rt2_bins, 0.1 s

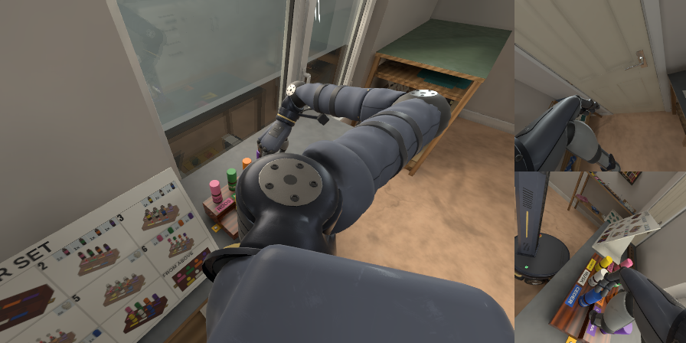R 129 -586 123, 1 1 -100, 51 86 1, 33, tips 15 23 124, 24 71 125, 7 70 125, -10 41 64, -22 40 58. L 440 320 476, 0 0 -100, -100 0 0, 96, tips 15 12 123, 21 -106 124, 4 -106 125, -13 -107 122, -28 -104 102. Base. Head -77 46. Camera 68 -79 620, 16 -68 -72, -97 -22 0

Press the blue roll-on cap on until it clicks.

0 128 128 123 128 128 128 168 128 128 128 128 128 128 128 128 128 128 128 128 128 128 128 128 128 128 128 128 128 0 128 128 128 128 128 128 128 128 128 128 128 128 128 128 128 128 128 128 128 128
